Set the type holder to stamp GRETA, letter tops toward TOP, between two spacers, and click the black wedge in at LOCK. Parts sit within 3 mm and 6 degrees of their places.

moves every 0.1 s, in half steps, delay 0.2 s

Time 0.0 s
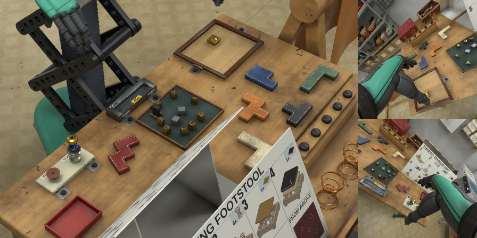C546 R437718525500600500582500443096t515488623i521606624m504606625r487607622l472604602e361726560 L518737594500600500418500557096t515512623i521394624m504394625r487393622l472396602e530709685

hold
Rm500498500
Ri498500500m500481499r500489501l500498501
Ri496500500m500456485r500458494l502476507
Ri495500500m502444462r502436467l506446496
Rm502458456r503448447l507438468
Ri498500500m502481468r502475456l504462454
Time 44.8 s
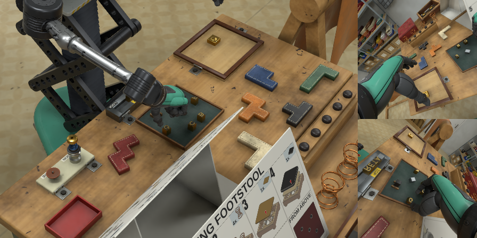C546 R497780518499600500569500573016t515525624i515569625m507544574r490540566l479539560e419723549 L518737594500600500418500557096t515512623i521394624m504394625r487393622l472396602e530709685

hold
hold
R499512501
R500524503
R501532501
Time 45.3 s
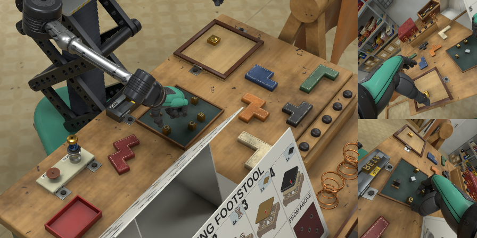C546 R497781517500600500568500573016t515525624i515569625m507544574r490540566l479539560e419724549 L518737594500600500418500557096t515512623i521394624m504394625r487393622l472396602e530709685

R500528500
R500522500
R500514500
hold
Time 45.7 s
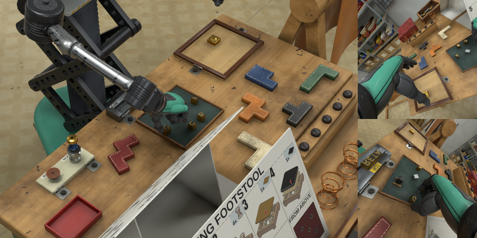C546 R497788518500600500568500573016t515525624i515569625m507544574r490540566l479539560e420726549 L518737594500600500418500557096t515512623i521394624m504394625r487393622l472396602e530709685

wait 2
Rt500504500i500495500
Rt500509500
Rt500506500i501494500
Ri501494500
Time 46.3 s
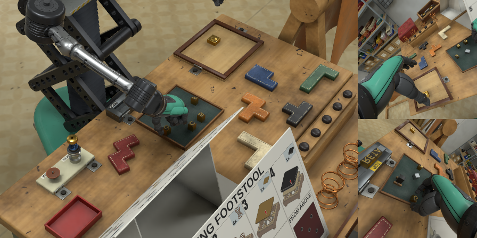C546 R497788518500600500568500573011t515529624i515565626m507544574r490540566l479539560e420727550 L518737594500600500418500557096t515512623i521394624m504394625r487393622l472396602e530709685

Rt500503500
Rt500503499i500496498
Rt501509498i501492497m500500497r500500498l500500498
Rt501513495i502487495r500500497l501500497
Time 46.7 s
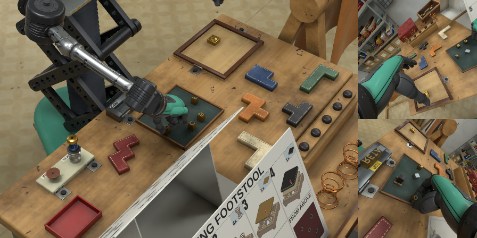C546 R497788518500600500568500573006t515532624i516562626m507544574r490540566l479539560e420727550 L518737594500600500418500557096t515512623i521394624m504394625r487393622l472396602e530709685

R499492501t501513496i502488496m500500497
R499478501t501513496i502488496m500500497r500500497l501501497
R492460506499488501500m500500497r500500497
R481444515499470501500m500500497l500500498
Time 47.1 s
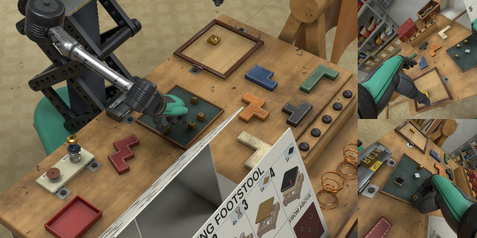C546 R497787518500600500568500573004t515534624i516561625m507544571r490540563l479539557e419726549 L518737594500600500418500557096t515512623i521394624m504394625r487393622l472396602e530709685

R468446528500446500500i502487496m500500497r500500497l500500498e506474503
R455464537500426500500e509480503
R445484544501412501500m500500497r500501497l500501498e509488503
R442494547501406501500e503492500
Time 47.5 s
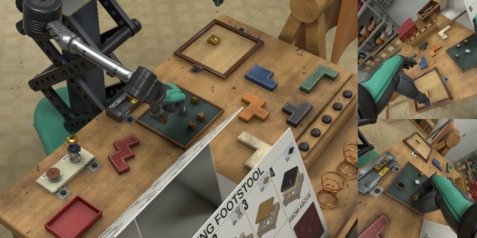C546 R492777521500600499547501588004t515534624i516561625m507544567r491540559l479540554e420721549 L518737594500600500418500557096t515512623i521394624m504394625r487393622l472396602e530709685

R441498549501404501500m500500497r499501498l500501498e497490497
R441500549501404501500
R442500547500406503500
R444502546502408504500m500501499r500502499l500501499
